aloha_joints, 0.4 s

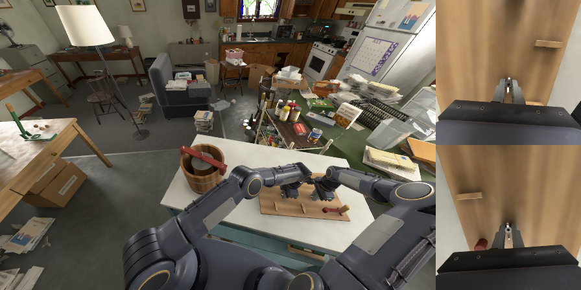R joints 34 54 13 77 -40 48 -98, 520 -411 24, 0 0 -100, 99 16 0, 14. L joints -39 98 15 29 -32 70 -27, 495 -251 25, 0 0 -100, -99 -15 0, 14. Torso joints 575. Base. Camera 53 16 791, 68 17 -71, 23 -97 0
[-0.679, 1.703, 0.255, 0.510, -0.565, 1.220, -0.476, 0.12, 0.589, 0.945, 0.232, 1.344, -0.702, 0.830, -1.719, 0.12, 0.575, 0.000, 0.000, 0.000]

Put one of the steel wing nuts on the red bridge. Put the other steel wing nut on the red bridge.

[-0.640, 1.480, 0.275, 0.746, -0.582, 1.226, -0.301, 0.00, 0.582, 0.882, 0.270, 1.384, -0.718, 0.874, -1.666, 0.00, 0.575, 0.000, 0.000, 0.000]
